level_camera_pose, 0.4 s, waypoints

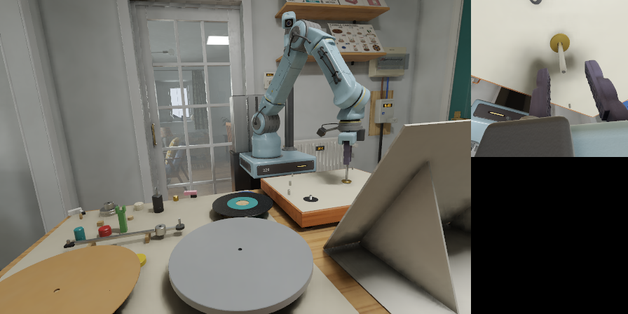R 361 157 693, 0 100 0, -55 0 -83, 37. Base. Camera 287, -1 19 98, 100 5 0
R590539423500600500445500417037 B500500500

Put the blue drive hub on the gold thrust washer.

R582533423500600499432500427072
